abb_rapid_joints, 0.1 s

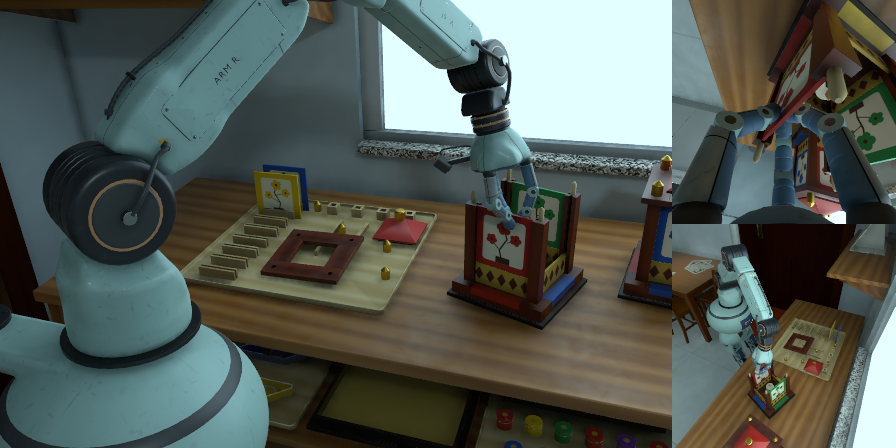R joints 33 44 82 -21 51 1, 459 -392 170, -13 -28 -95, 94 -35 -3, 1, tips 0 -11 146, 6 3 146, -6 3 146. Torso joints 322. Base. Camera -532 -498 660, 82 35 -45, 36 -93 -6
MoveAbsJ [33.0,43.9,81.7,-20.8,50.6,0.6], vmax, fine, tool0;
g_MoveTo 0.8;
Set_thumb [0.0,-11.5,146.5];
Set_index [5.9,3.0,145.7];
Set_middle [-6.5,3.0,145.8];
Set_torso [321.6];
Set_base [0.0,0.0,0.0];

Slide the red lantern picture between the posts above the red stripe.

MoveAbsJ [33.0,43.9,81.6,-20.8,50.7,0.5], vmax, fine, tool0;
g_MoveTo 0.0;
Set_thumb [0.0,-7.4,144.5];
Set_index [3.9,0.0,143.7];
Set_middle [-4.5,0.0,143.8];
